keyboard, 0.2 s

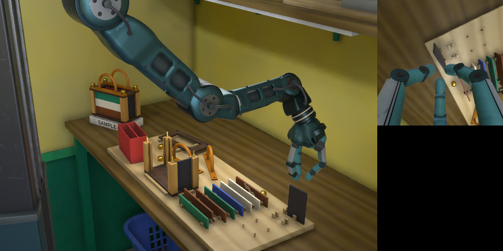R 301 649 1185, -6 100 -4, -92 -4 40, 20, tips 0 -19 153, 16 9 153, -16 9 153. Base. Camera 813, 0 39 92, 100 1 0

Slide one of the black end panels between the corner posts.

> f15 x1
